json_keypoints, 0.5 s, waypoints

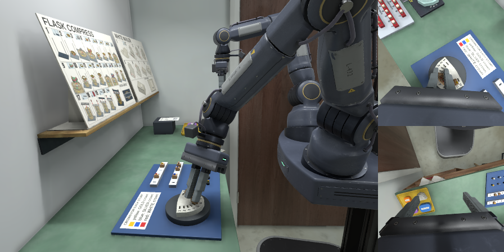R 410 -204 258, 0 0 -100, 0 100 0, 110. L 437 357 62, 26 43 -86, 86 -52 0, 14. Camera 325 804 368, 24 -93 -27, -97 -23 -5
{"right": {"points": [410.3, -204.3, 378.5, 410.1, -269.2, 258.4, 410.1, -139.2, 258.5]}, "left": {"points": [405.7, 305.9, 165.8, 451.4, 348.7, 62.0, 422.5, 366.2, 62.0]}}

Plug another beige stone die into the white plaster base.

{"right": {"points": [410.5, -204.1, 378.5, 410.3, -269.1, 258.5, 410.3, -139.1, 258.5]}, "left": {"points": [406.0, 306.2, 153.5, 445.5, 352.3, 49.5, 428.4, 362.6, 49.5]}}
